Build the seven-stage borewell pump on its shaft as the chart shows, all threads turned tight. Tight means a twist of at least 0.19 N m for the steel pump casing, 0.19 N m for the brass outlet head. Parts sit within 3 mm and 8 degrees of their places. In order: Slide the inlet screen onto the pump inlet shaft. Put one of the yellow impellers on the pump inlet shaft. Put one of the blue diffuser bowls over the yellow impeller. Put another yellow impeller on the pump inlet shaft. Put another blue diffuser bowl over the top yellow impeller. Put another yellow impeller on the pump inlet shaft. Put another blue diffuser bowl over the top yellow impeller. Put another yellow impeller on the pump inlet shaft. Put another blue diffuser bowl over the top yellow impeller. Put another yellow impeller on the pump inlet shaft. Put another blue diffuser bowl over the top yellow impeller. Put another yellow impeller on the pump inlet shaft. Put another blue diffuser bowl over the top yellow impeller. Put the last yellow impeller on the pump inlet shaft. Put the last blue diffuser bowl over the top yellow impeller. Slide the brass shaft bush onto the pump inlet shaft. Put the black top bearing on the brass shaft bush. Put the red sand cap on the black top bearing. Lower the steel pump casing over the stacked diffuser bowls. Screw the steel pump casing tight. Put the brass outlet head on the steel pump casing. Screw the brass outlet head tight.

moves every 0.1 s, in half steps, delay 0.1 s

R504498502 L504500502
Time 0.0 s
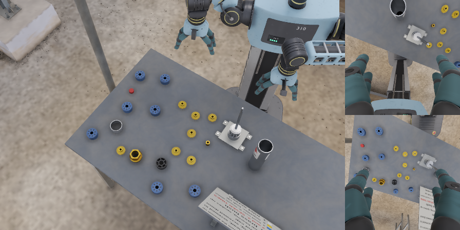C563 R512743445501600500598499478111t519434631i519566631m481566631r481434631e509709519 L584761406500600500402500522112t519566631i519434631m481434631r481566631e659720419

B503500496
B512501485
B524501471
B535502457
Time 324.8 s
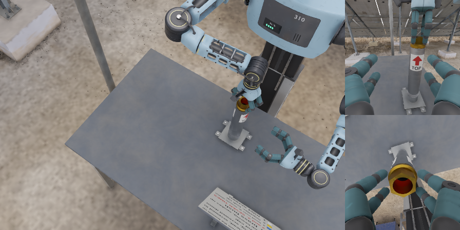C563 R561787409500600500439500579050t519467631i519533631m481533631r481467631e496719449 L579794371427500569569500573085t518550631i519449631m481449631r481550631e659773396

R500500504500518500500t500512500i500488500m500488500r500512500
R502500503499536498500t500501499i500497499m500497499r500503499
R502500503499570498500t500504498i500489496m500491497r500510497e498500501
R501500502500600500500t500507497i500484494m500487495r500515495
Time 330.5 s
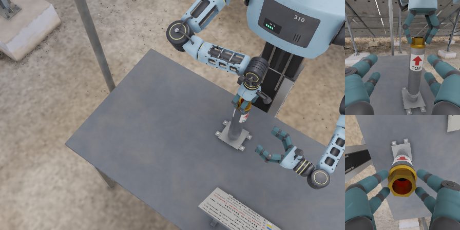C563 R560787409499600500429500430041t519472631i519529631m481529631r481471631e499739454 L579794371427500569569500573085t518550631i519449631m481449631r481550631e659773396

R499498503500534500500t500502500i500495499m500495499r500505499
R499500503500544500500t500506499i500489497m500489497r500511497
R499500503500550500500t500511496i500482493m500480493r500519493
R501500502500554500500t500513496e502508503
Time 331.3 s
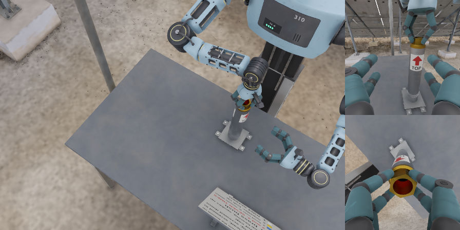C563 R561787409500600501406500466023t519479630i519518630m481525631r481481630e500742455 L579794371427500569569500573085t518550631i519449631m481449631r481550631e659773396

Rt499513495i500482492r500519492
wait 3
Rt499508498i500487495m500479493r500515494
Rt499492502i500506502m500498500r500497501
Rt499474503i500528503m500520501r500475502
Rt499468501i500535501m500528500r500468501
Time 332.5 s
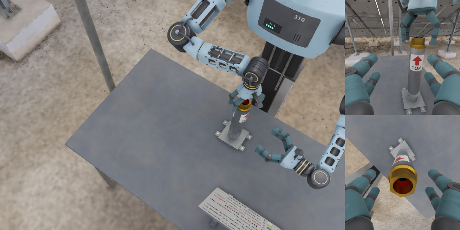C563 R561787409500600501405500469089t519447631i519552631m481552631r481447631e500742455 L579794371427500569569500573085t518550631i519449631m481449631r481550631e659773396

R499498503
R500492504500498500500
R500480504500492500500
R499466503500480500500e494474490
R491446501494476499500e479448492
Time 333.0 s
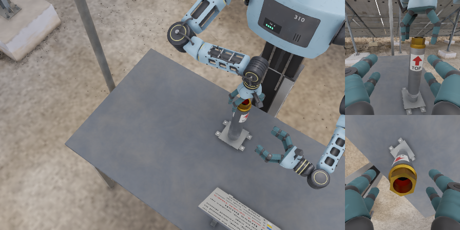C563 R561786409500600501405500468090t519447631i519553631m481553631r481447631e500742455 L579794371427500569569500573085t518550631i519449631m481449631r481550631e659773396

R475426497488476496500e463440509
R455410496480484491500e451446535
R436400493474494485500e444456561
R426396492469502484500
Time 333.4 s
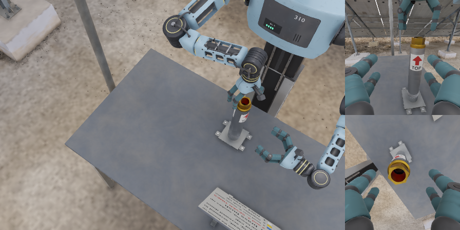C563 R558777409501600496410500457090t519447631i519553631m481553631r481447631e495733456 L579794371427500569569500573085t518550631i519449631m481449631r481550631e659773396

R421392491466506484500
R417396488464506485500
R413404486463506483500
R410426486460506482500e469496609
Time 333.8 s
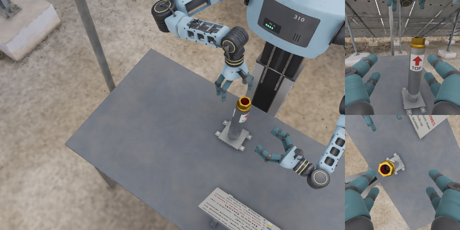C563 R544756406512596475410500457090t519447631i519553631m481553631r481447631e485727470 L579794371427500569569500573085t518550631i519449631m481449631r481550631e659773396

R409452487458508482500e480510619
R406482486458508482500
R404512487458508482500
R406542486457508484500
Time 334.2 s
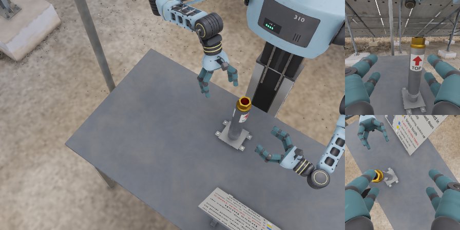C563 R529746402521585453408501461090t519447631i519553631m481553631r481447631e481727490 L579794371427500569569500573085t518550631i519449631m481449631r481550631e659773396

R408568485457508484500
R408584485457508484500
R410594486457508484500
R417590488459508488500
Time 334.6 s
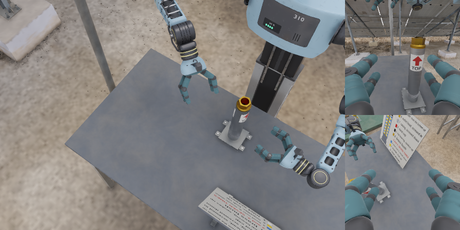C563 R513755399527568432407502464090t519447631i519553631m481553631r481447631e483728511 L579794372427500569569500573085t518550631i519449631m481449631r481550631e659773396

R431576492469508491500
R452554495478506495500
hold
R493512500
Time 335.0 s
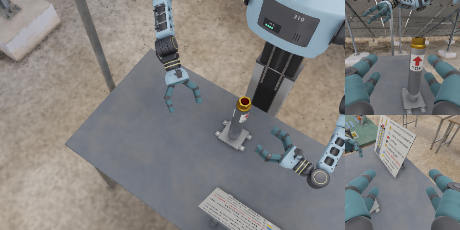C563 R500768397528552419405501467090t519447631i519553631m481553631r481447631e486730517 L579794371427500569569500573085t518550631i519449631m481449631r481550631e659773396

hold
hold
hold
hold
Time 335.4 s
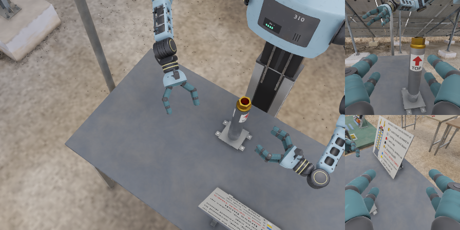C563 R499770396528550418405500468090t519447631i519553631m481553631r481447631e486731518 L579794371427500569569500573085t518550631i519449631m481449631r481550631e659773396

hold
R504498500
hold
hold
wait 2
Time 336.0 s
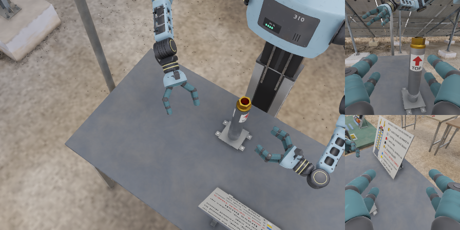C563 R499770396528550418405500468090t519447631i519553631m481553631r481447631e486731517 L579794371427500569569500573085t518550631i519449631m481449631r481550631e659773396

hold
hold
hold
hold
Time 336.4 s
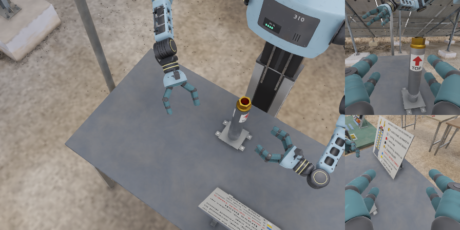C563 R499770396528550418405500468090t519447631i519553631m481553631r481447631e486731517 L579794371427500569569500573085t518550631i519449631m481449631r481550631e659773396

hold
hold
hold
hold
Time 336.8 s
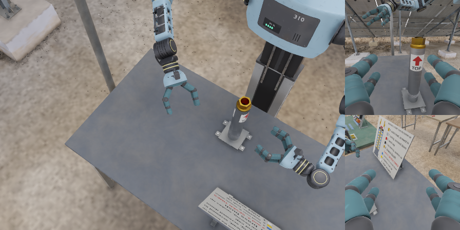C563 R499770396528550418405500468090t519447631i519553631m481553631r481447631e486731517 L579794371427500569569500573085t518550631i519449631m481449631r481550631e659773396

done
